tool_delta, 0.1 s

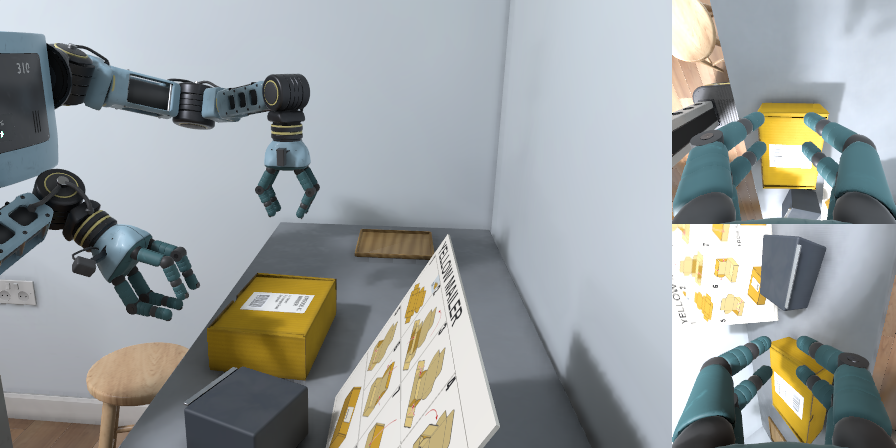R -228 344 786, 77 62 -15, -61 79 11, 25, tips 19 -21 131, 19 21 131, -19 21 131, -19 -21 131. L -91 296 1106, 0 100 -1, 98 0 -19, 40, tips 19 28 131, 19 -28 131, -19 -28 131, -19 28 131. Base. Camera 501, 0 28 96, 100 0 0

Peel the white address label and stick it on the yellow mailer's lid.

done
